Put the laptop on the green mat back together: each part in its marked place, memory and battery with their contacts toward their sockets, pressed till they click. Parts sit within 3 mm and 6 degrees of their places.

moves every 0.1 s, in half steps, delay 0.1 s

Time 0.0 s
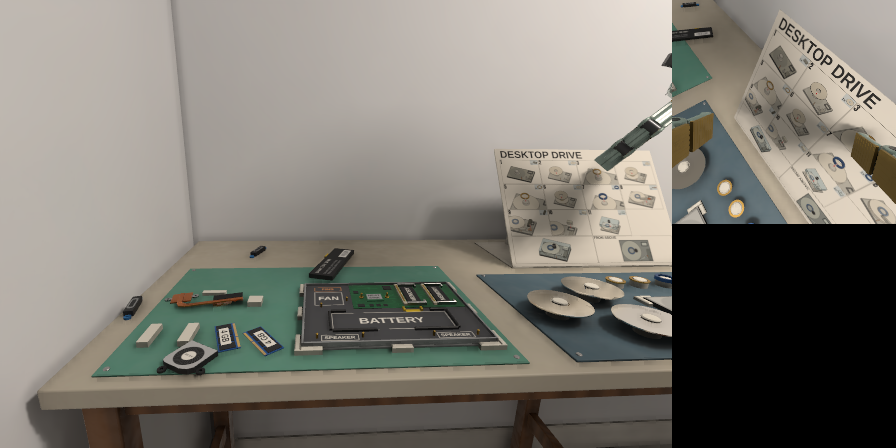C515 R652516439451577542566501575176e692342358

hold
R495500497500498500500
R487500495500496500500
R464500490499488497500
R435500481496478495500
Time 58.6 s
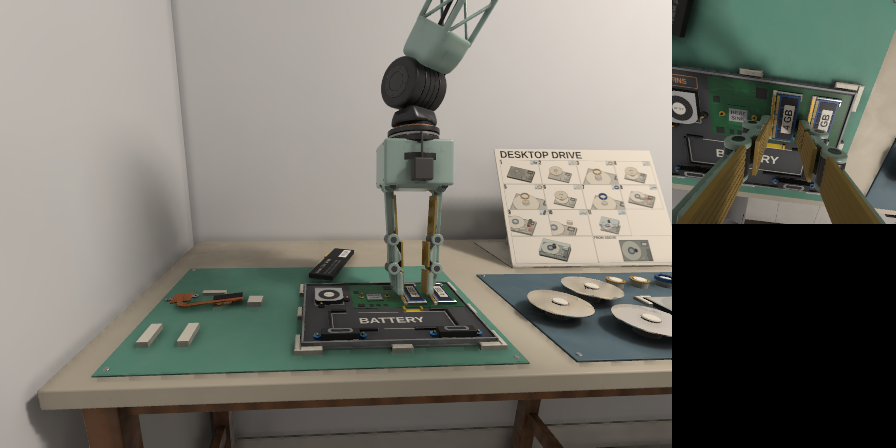C515 R538563389501597476600500505038e590387362

hold
hold
hold
R500500500498500499462
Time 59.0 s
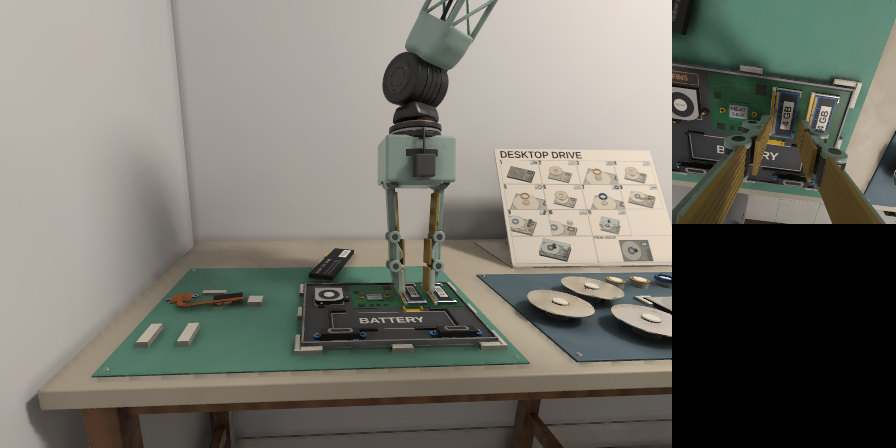C515 R539563389501597476600500505038e591386361

R500500500
R500500500500500500500
hold
R500500500
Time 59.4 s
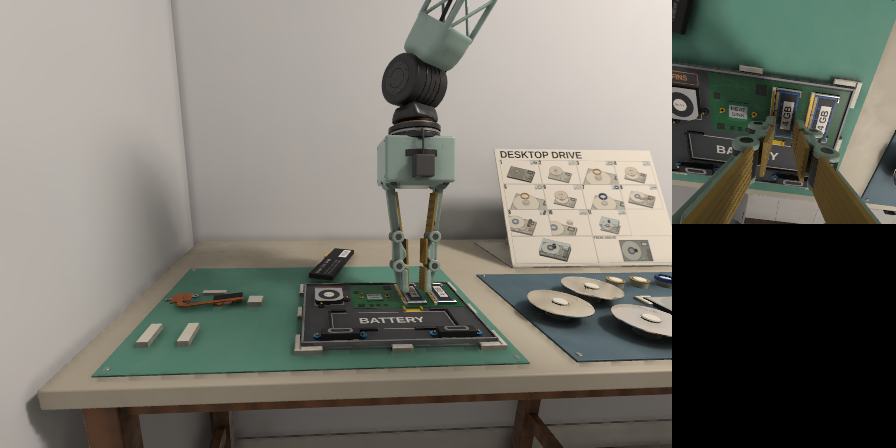C515 R539563388501597476600500505011e590386362

hold
R500502500
R500508500
R500514500
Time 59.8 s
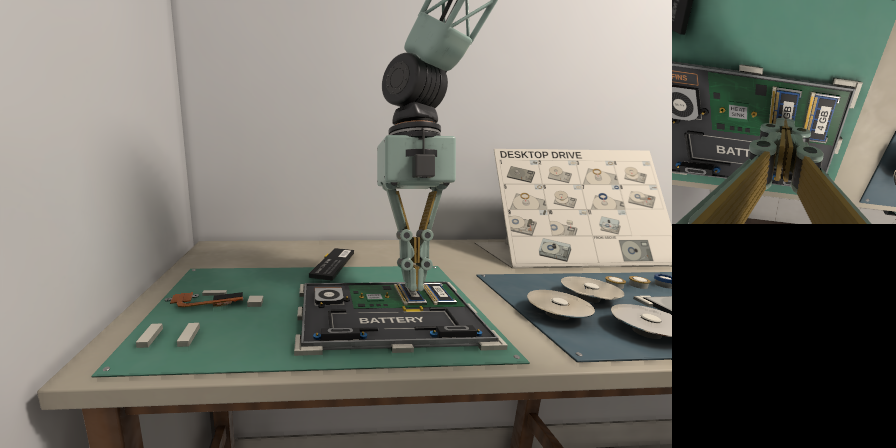C515 R539563389501597476600500505000e590387362

R500520500
R500522500
R500528500
R500534500
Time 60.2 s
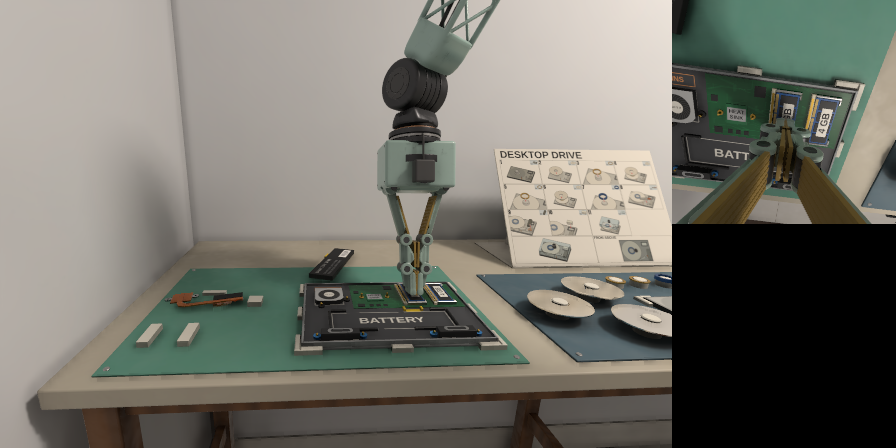C515 R539565389501597476600500505000e590388362

R500536500
hold
hold
hold
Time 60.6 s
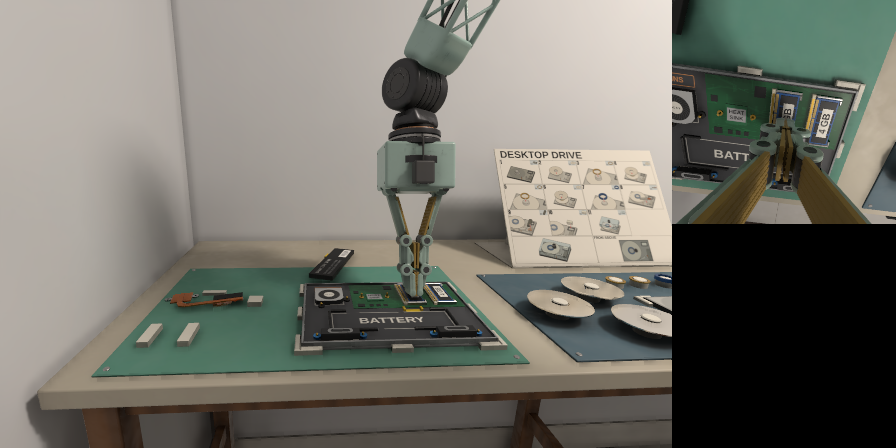C515 R539565388501597477600500505000e589388362

R500526500
R500516500
R500510500
R500504500
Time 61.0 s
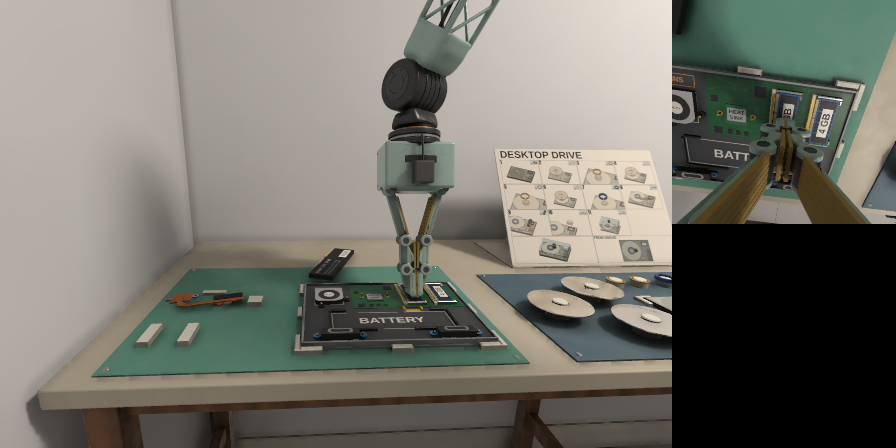C515 R539565389501597476600500505000e589388362

hold
hold
R500496500500500500514
R503484499
R507464499498508499500
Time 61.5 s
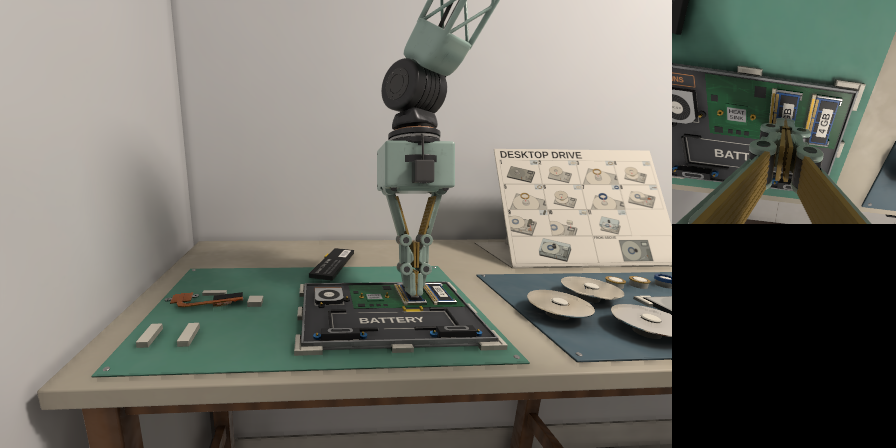C515 R539564388501597476600500505001e590387362

R515450501496522500500
R530456503493544501500
R545474501488564501500
R553490503487576502500
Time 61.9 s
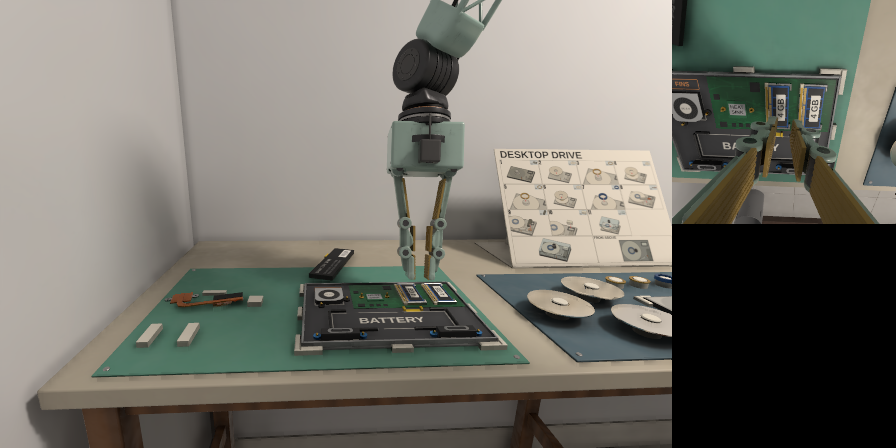C515 R543555389495596474598500482020e600378362

R554498504486582504500
R555498502486580506500
R553500503487576507500
R546500502490568506500
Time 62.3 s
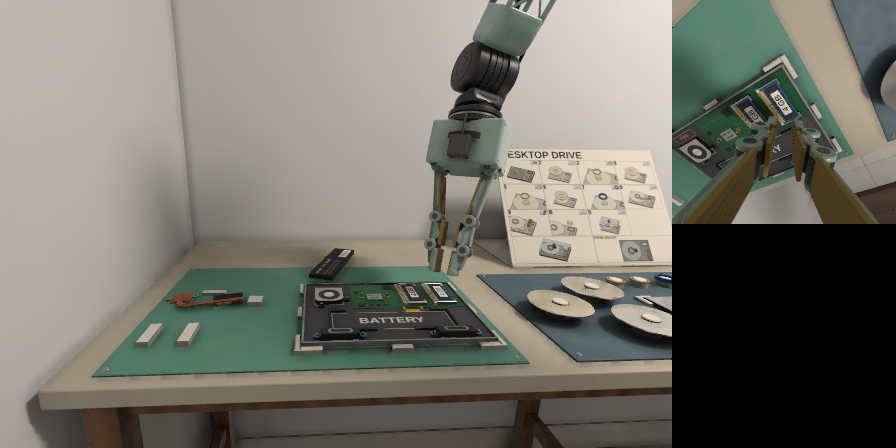C515 R555555389475593474571499429020e614372368

R539500503492558507500
R532500503494550506500
R529500502497540505500
R521500500499528502500
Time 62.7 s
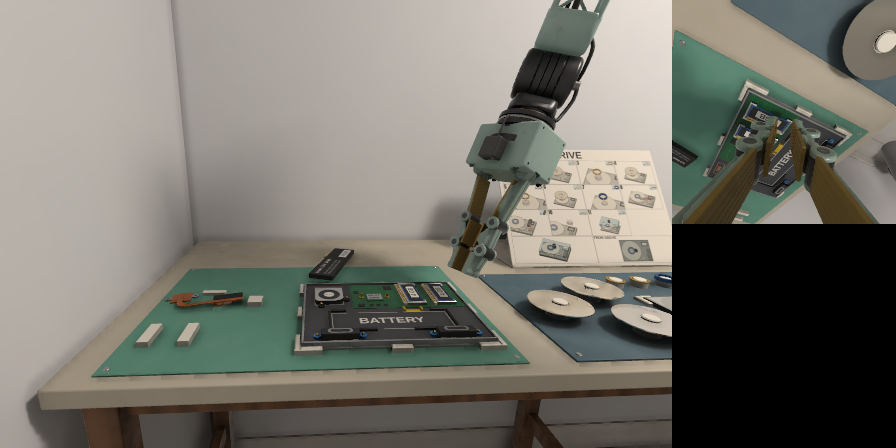C515 R563555390460590483535498406020e622368369

R511500501498516499500
R502500501498506499500
R500502500
hold
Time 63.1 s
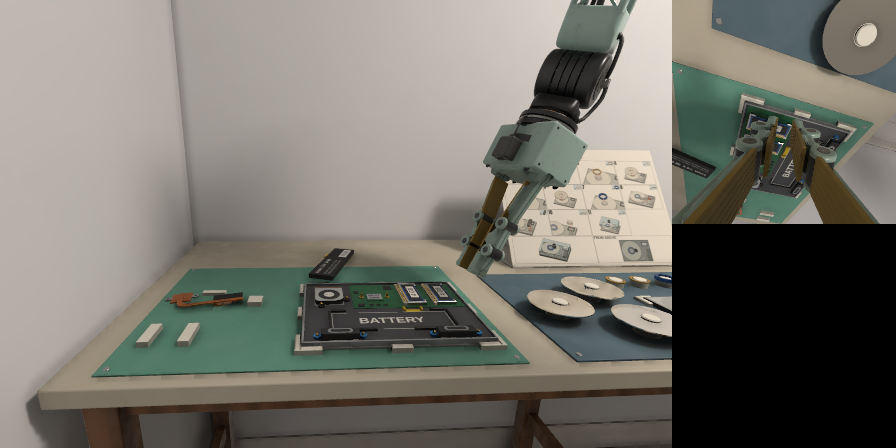C515 R565555390458590487525497403020e623367369

R500500500
hold
B503500500
B509500500
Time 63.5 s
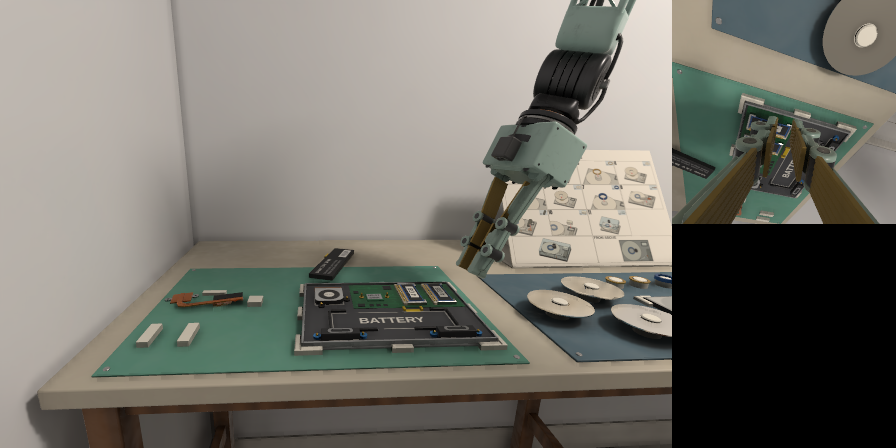C515 R565555390458590487525497403020e623367369

B517500500
B525500500
B532500500
B539500500
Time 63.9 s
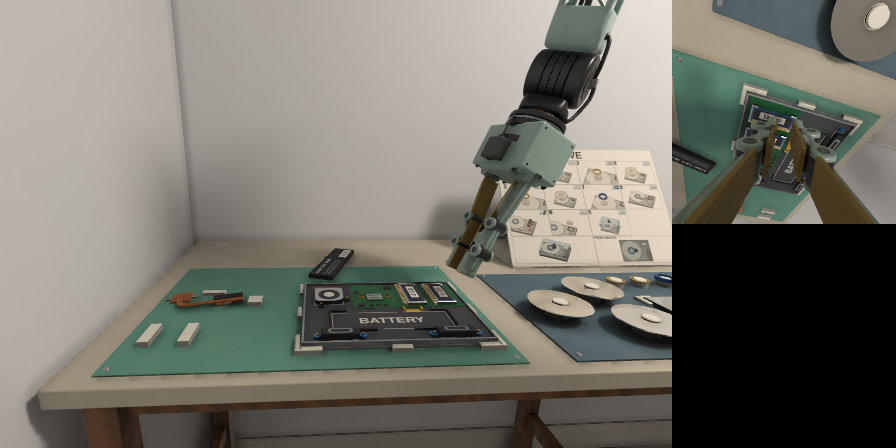C515 R557555389458590487525497403020e613367369

B546500500
B552500500
B556500501
B560500501
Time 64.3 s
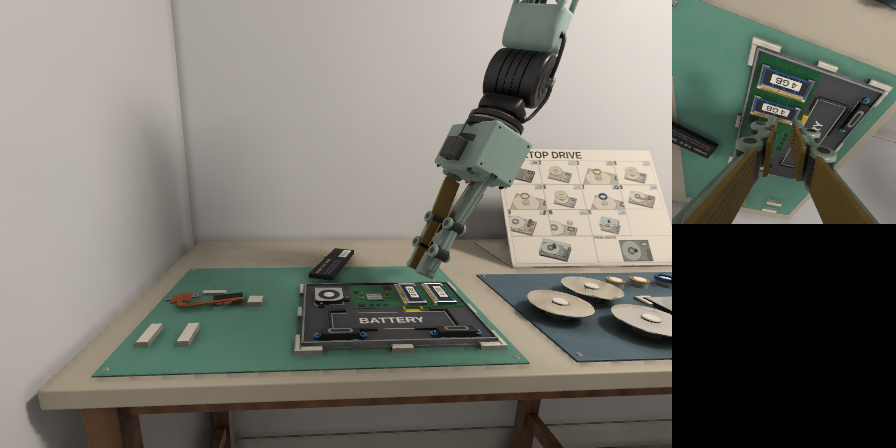C515 R537555388458590487525497403020e591367367

B564500500
B566500500
B567500500
B568500500
